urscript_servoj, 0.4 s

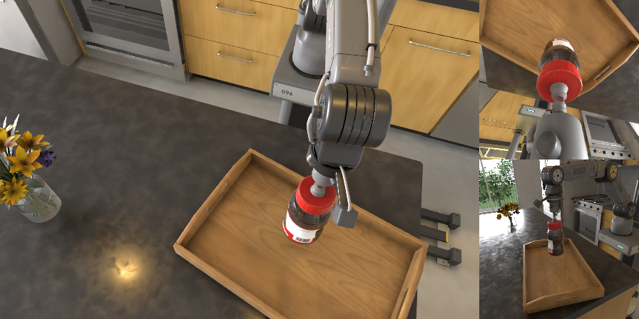R joints -3 39 9 57 -6 85 157, 639 81 243, -1 0 -100, 56 -83 -1, 0. Torso joints 538. Base. Camera 939 32 748, -53 -16 -84, -32 95 2
servoj([-0.0542, 0.6801, 0.1597, 0.9999, -0.0969, 1.4754, 2.7373])
rq_move(255)
set_torso([0.538])
set_base([0.000, 0.000, 0.0000])

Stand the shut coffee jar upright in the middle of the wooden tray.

servoj([-0.0871, 0.7740, 0.1540, 0.9306, -0.1094, 1.4444, 2.7329])
